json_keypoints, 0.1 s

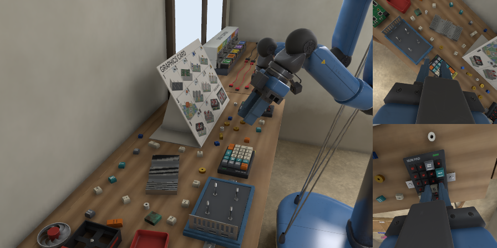R 383 -67 39, 0 0 -100, -8 -100 0, 21. L 410 393 190, 50 27 -83, 48 -88 0, 28. Base. Camera 372 1162 564, 23 -86 -47, -97 -26 0
{"right": {"points": [383.7, -67.3, 159.1, 384.9, -46.7, 39.1, 381.5, -87.8, 39.1]}, "left": {"points": [350.8, 361.3, 289.5, 421.8, 372.2, 190.4, 398.7, 414.7, 190.3]}, "base": [0.0, 0.0, 0.000]}

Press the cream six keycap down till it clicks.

{"right": {"points": [383.3, -69.5, 168.8, 385.0, -43.4, 48.8, 380.7, -95.5, 48.8]}, "left": {"points": [350.8, 361.2, 289.5, 421.8, 372.2, 190.4, 398.7, 414.7, 190.3]}, "base": [0.0, -0.1, 0.000]}
